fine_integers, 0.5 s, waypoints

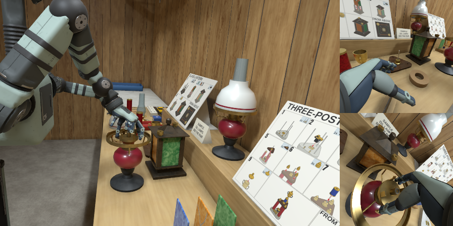R 411 -39 200, -1 -1 -100, 96 -28 -1, 74, tips 13 -4 105, 19 82 107, 4 84 105, -8 35 49. L 400 364 109, -10 -81 -57, -99 13 -1, 81, tips 13 10 103, 18 -89 104, 3 -90 105, -11 -90 102. Base. Camera 345 -840 502, 25 93 -25, 97 -24 8
41147,-3932,19997,25159,18800,-167,7372,1330,-360,10474,1936,8183,10654,447,8361,10532,-815,3513,4877,39983,36426,10852,15158,-17339,7939,8060,1261,1033,10330,1774,-8905,10425,336,-8953,10525,-1055,-9011,10210,0,0,0

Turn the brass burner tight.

40993,-3873,22392,19937,24265,-81,8060,1294,-847,10364,2026,8839,10436,448,8642,10523,-810,3405,5486,39995,36392,10858,15164,-17345,7934,8060,1261,1029,10332,1774,-8899,10427,336,-8948,10526,-1055,-9013,10209,55,-44,-1
